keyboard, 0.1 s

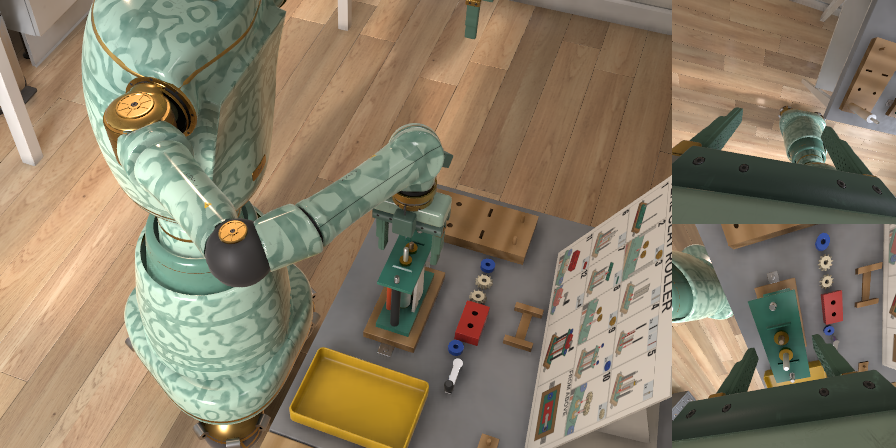R 98 1122 925, 0 100 -2, 92 -1 -38, 76. L 247 1010 1390, 0 100 0, -37 0 -93, 110. Base. Camera 1280, -1 75 66, 100 2 0

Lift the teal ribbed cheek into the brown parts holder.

R> f2
